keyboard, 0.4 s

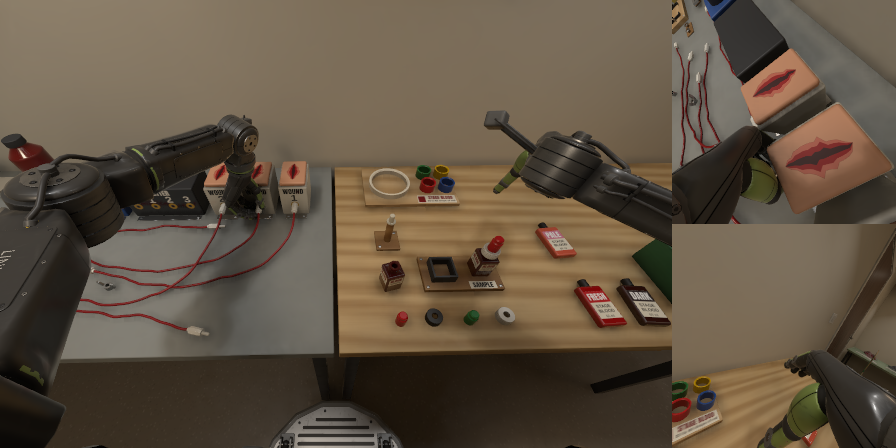R 367 352 442, 9 88 46, 74 -37 56, 96, tips 15 -12 123, 21 106 124, 4 106 125, -13 107 122, -28 104 102. L -205 531 512, 44 90 6, 89 -44 7, 8, tips 11 -39 123, 21 -61 126, 3 -62 127, -13 -57 123, -28 -54 109. Base. Head 0 50. Camera 579, 0 76 65, 100 0 0

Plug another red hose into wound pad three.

R> w1 L> a1 f1 s6 i1 e2 x8
